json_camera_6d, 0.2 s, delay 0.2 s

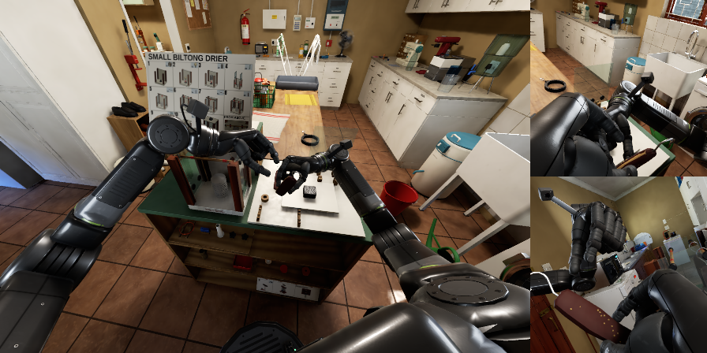R 55 26 500, -48 77 -43, -85 -52 1, 13, tips 15 26 125, 15 63 126, 6 45 63, -10 43 56, -22 42 51. L 13 -28 426, 70 67 23, -49 69 -53, 17, tips 15 -24 125, 16 -69 126, 6 -44 74, -10 -40 66, -21 -39 60. Base. Head -20 42. Camera 575, 0 -74 -67
{"right": {"position": [0.055, 0.026, 0.500], "rotation": [0.218, -0.367, -0.904, -0.852, -0.524, 0.007], "gripper": 0.013, "thumb": [0.015, 0.026, 0.125], "index": [0.015, 0.063, 0.126], "middle": [0.006, 0.045, 0.063], "ring": [-0.010, 0.043, 0.056], "little": [-0.022, 0.042, 0.051]}, "left": {"position": [0.013, -0.028, 0.426], "rotation": [0.514, -0.261, -0.817, -0.491, 0.692, -0.530], "gripper": 0.017, "thumb": [0.015, -0.024, 0.125], "index": [0.016, -0.069, 0.126], "middle": [0.006, -0.044, 0.074], "ring": [-0.010, -0.040, 0.066], "little": [-0.021, -0.039, 0.060]}, "base": [0.000, 0.000, 0.000], "head": [-0.342, 0.737]}

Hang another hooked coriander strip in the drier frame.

{"right": {"position": [0.035, 0.022, 0.483], "rotation": [0.299, -0.445, -0.844, -0.861, -0.508, -0.037], "gripper": 0.000, "thumb": [0.017, 0.046, 0.119], "index": [0.018, 0.044, 0.120], "middle": [0.006, 0.044, 0.063], "ring": [-0.010, 0.042, 0.056], "little": [-0.021, 0.041, 0.052]}, "left": {"position": [0.013, -0.028, 0.426], "rotation": [0.514, -0.261, -0.817, -0.491, 0.692, -0.530], "gripper": 0.017, "thumb": [0.015, -0.024, 0.125], "index": [0.015, -0.068, 0.126], "middle": [0.006, -0.044, 0.074], "ring": [-0.010, -0.040, 0.066], "little": [-0.021, -0.039, 0.060]}, "base": [0.000, 0.000, 0.000], "head": [-0.340, 0.736]}
